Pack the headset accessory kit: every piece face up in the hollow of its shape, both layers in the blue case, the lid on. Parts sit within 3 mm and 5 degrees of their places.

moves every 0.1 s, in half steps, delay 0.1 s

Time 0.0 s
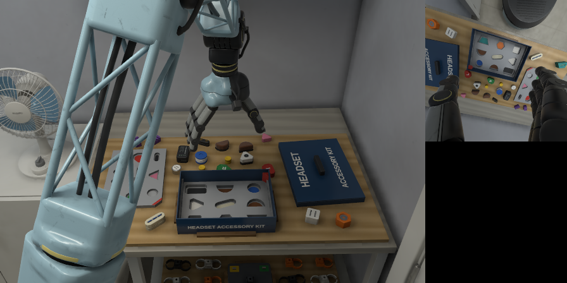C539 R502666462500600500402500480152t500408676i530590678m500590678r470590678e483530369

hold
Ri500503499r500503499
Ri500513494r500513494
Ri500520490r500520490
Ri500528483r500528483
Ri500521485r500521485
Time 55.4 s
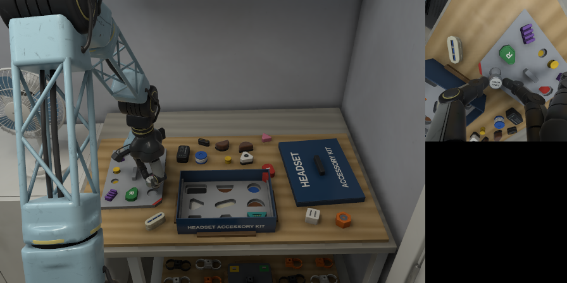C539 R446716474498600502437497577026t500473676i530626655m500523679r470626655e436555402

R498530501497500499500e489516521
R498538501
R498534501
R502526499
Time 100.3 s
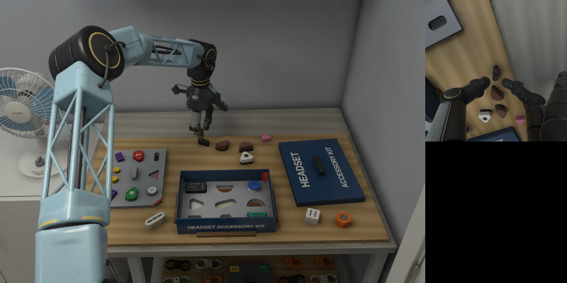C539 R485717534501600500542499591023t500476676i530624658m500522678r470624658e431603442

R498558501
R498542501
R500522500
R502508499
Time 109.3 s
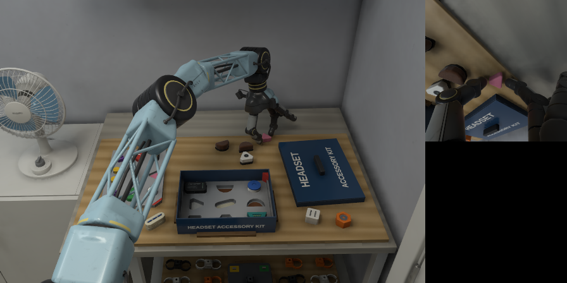C539 R538728538517598487573496568037t500469676i530625657m500529678r470623659e466637450

hold
Rt500507500i500501499m500493500r500504496
hold
Rm500493500
Rm500494500r500504496
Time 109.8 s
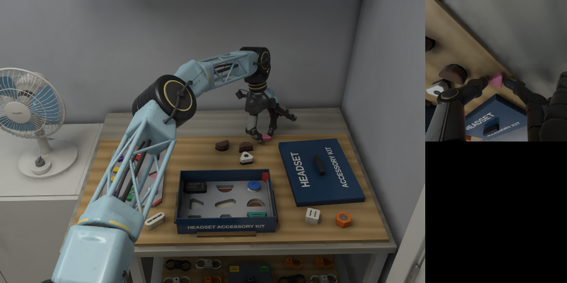C539 R538727538517598487573496568028t500473676i530626656m500525678r470623659e466637450

Rt500503500m500493499
Rt500504500m500492499
Rt500505500m500491498
Rt500507500m500490498
Rt500507499m500489497
Rt500508498m500488496
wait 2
R500480500e494496500
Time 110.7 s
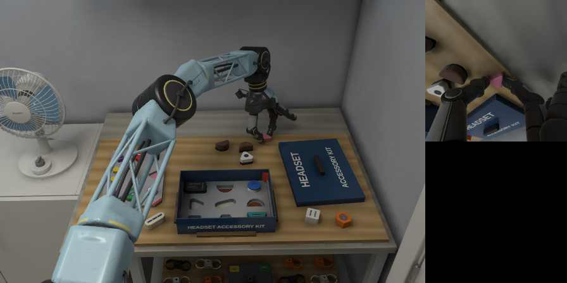C539 R538727538517598487573496568024t500475677i530626656m500522679r470623658e466637450

R492460496500502500500
R464450484500508500500
R431456468500516500500
R403472457499520498500
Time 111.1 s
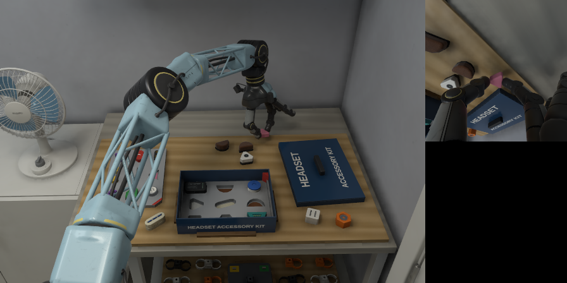C539 R533720535516598487576496565024t500475677i530626656m500522679r470623658e461632450

R389488450497524499500
R386496446498524501500e386444485
R386498446498526501500
R384496447498526501500
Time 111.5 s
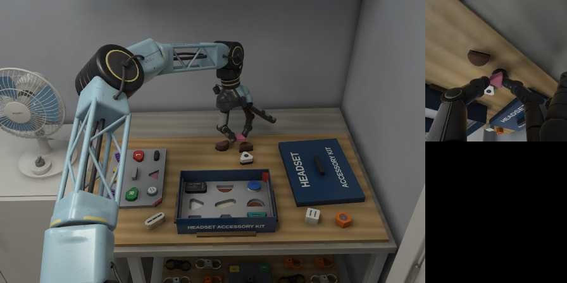C539 R511717525514598485585496552024t500475677i530626656m500522679r470623658e438617448

R386496447497526499500
R388496446497526499500e405462469
R386498446498526501500e406466465
R384498447498524501500e411468463
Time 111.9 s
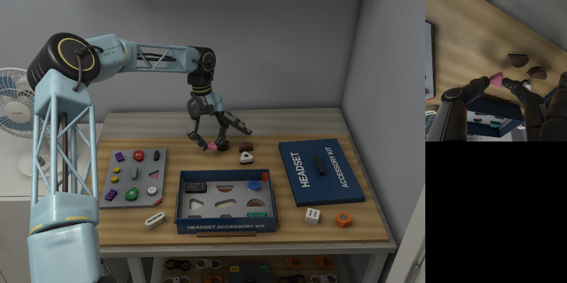C539 R488717515511598483594495535024t500475677i530626656m500522679r470623658e418607442

R386496446496524501500e417470461
R386496446496524501500e420472457
R388498446498526501500e423474454
R393498448498524501500e429476454
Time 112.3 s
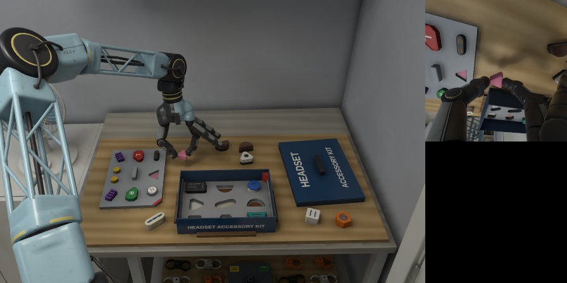C539 R464716504507598481598496518024t500475677i530626656m500522679r470623658e400600433

R404496455498522501500e439480457
R427498465498516501500
R450500476498510501500
R475500490
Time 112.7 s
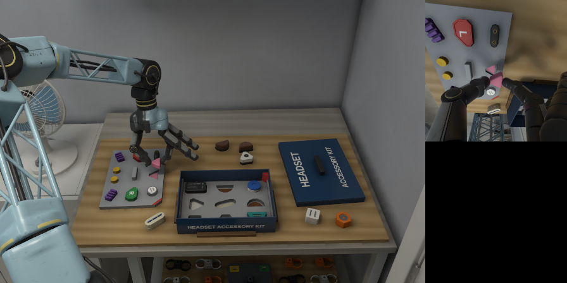C539 R446716495505598480600496504024t500475677i530626656m500522679r470623658e387595424

R492500496498502501500
hold
hold
R503514501499500503500
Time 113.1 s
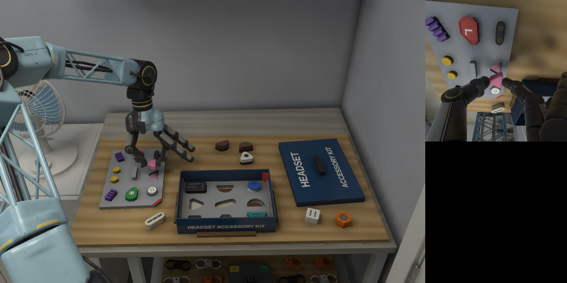C539 R445716494504598480600496503024t500475677i530626656m500522679r470623658e385594422

R503530501500500504500
R503538501
R503534501501500504500
R500526500
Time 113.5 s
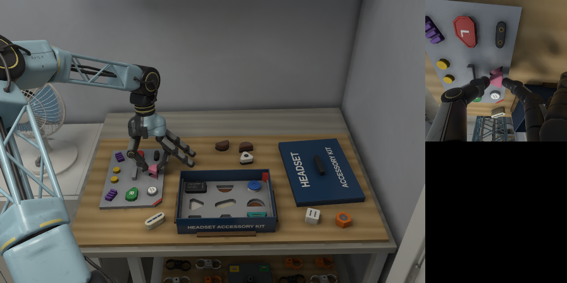C539 R445721495502598479600498503024t500475677i530626656m500522679r470623658e386597425

R502520499
R500510500
hold
Rt500500498m500495498r500504496
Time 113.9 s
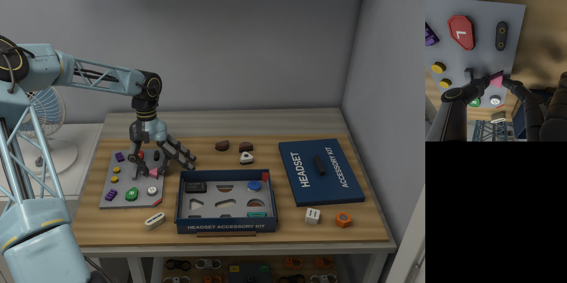C539 R445725495501598480600499503024t500475677i530626656m500522679r470623658e387598426

Rm500492497
Rt500501498m500494498r500503497
Rt500502500m500498500r500501499
Rt500502501m500501501r500500501
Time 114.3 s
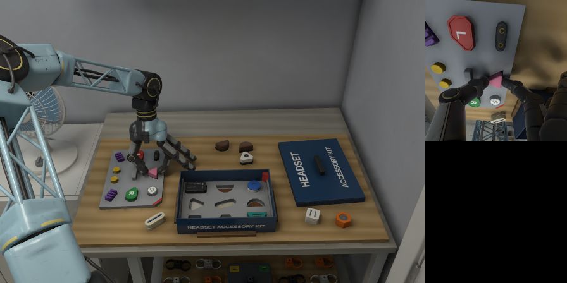C539 R445725495501598480600499503025t500473676i530626656m500521679r470624658e387598426

Rt500501501m500502500
Rr500501499
Rt500499500m500501500
Rt500497500m500503500r500501500
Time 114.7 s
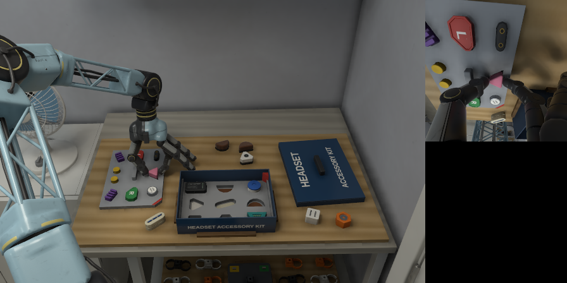C539 R445725495501598480600499503028t500473677i530626656m500524679r470624658e387598426

Rt500494499m500507499
Rt500494499i500499501m500506499
Rt500497499m500503499r500501499
Rt500500499
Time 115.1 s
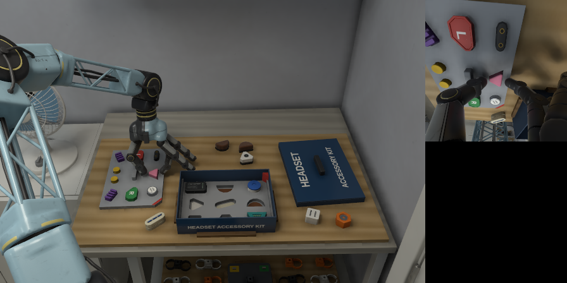C539 R445725495501598480600499503038t500468676i530626656m500530679r470622659e387598426

Rm500499500
Rt500501500m500499500
Rt500501500
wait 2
R502478499t500497500m500503500r500503497
R506456498t500496500m500504500e495482487
R529440487501504497500e499470481
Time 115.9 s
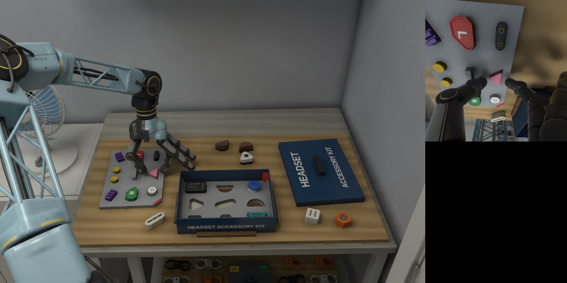C539 R445722495501598480600499503039t500468676i530625657m500530678r470623659e388598426

R555442475502506495500
R585452464504508494500
R603466455505508492500
R610476452505510492500
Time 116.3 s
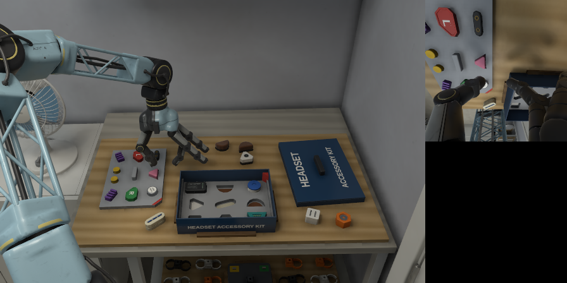C539 R458711489504598482600496498044t500465676i530625657m500533678r470622659e390590422

R611478454505510490500e530482501
R613480454505510490500e530488506
R611486454505510490500e533490509
R612492452505510490500e538492511
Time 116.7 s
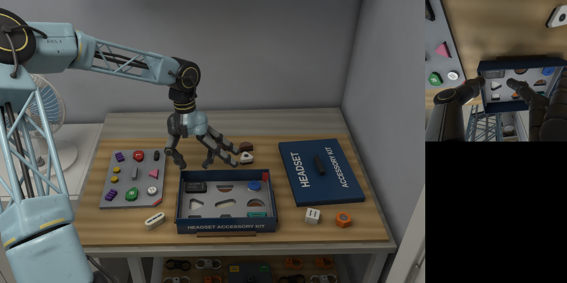C539 R481707479509599486599490491044t500465676i530625657m500533678r470622659e397585422

R615496453505510490500e542498514
R613500454505510490500
R612500452504510488500
R614500451504512488500
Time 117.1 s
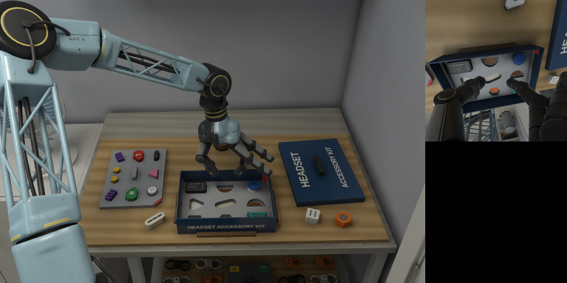C539 R505706469514598488597484483044t500465676i530625657m500533678r470622659e406584425

R612502452504512488500
R613504454504510488500e553510523
R613502454505510490500e555514522
R611502454505512490500e561512520
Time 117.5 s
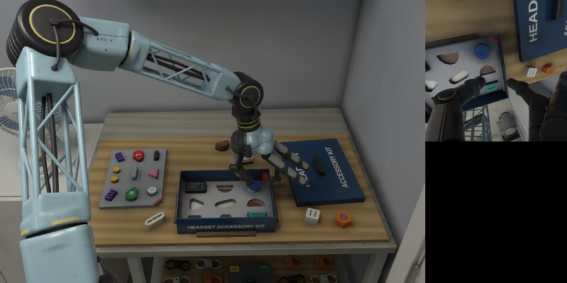C539 R529707459521597490594477475044t500465676i530625657m500533678r470622659e418584429

R611504454502512489500
R596518460502510489500
R575536468503506490500
R544544481502504495500
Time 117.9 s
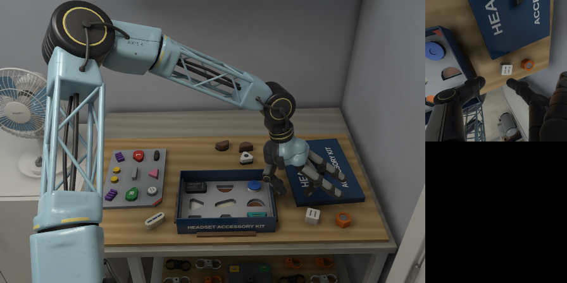C539 R550709451526596490590472467044t500465676i530625657m500533678r470622659e431588433

R516542492
R500528500
hold
hold
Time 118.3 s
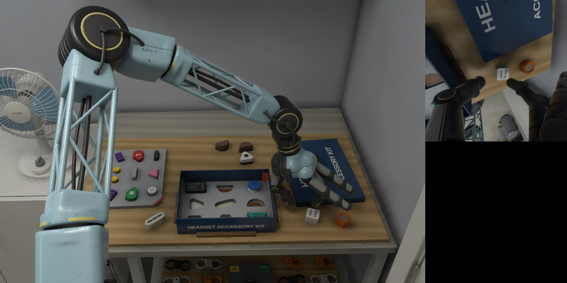C539 R554717449527596490590471466044t500465676i530625657m500533678r470622659e438591436

hold
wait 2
Rt500509502i500501499m500512502r500504496
Rt500516497
Rt500517496m500512501
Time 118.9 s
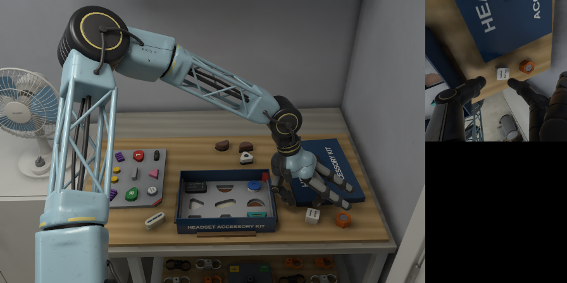C539 R554716449527596490590471466047t500469677i530626656m500539680r470622659e437591436

Rt500518495m500513501r500504496
Rt500515496m500513500
Rt500514496m500512500
Rt500514496m500510499
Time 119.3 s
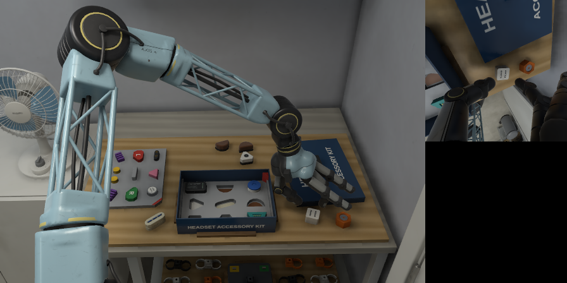C539 R554716449527596490590471466042t500488672i530626656m500554681r470623659e437591436

Rt500513495m500509498
Rt500509497m500509498
Rm500507498
hold
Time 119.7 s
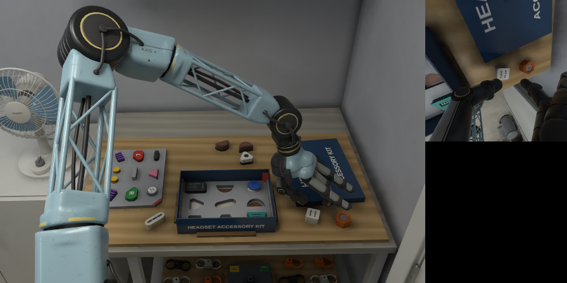C539 R554716449527596490590471466040t500502667i530626656m500565679r470623659e437591436

hold
R500518500m500501500
R501536502
R501552502e511530517
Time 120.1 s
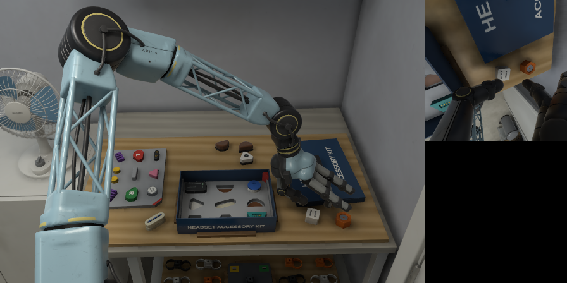C539 R554719449527596490590471466042t500503667i530626656m500568678r470623659e438592436

R501554502500498500500
R500546500
R500532500
R499516498
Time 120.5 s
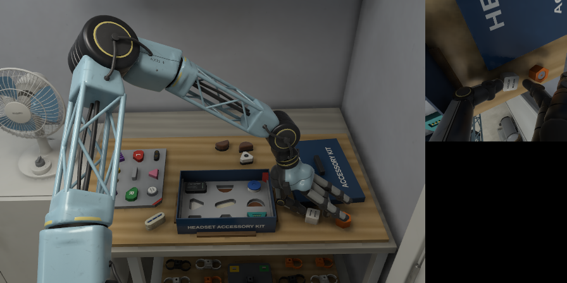C539 R554729449527596490590471467042t500503667i530626656m500568678r470623659e440597439

hold
R500500500
hold
Rt500507495m500492500
hold
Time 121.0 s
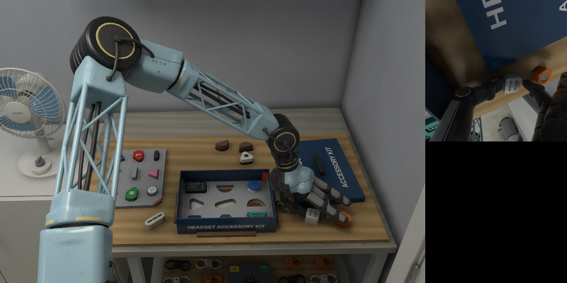C539 R554730449528596490590471467042t500503667i530626656m500568678r470623659e441598440

Rm500492500
Rm500494500
Rt500503499m500491500
Rt500503500m500489500
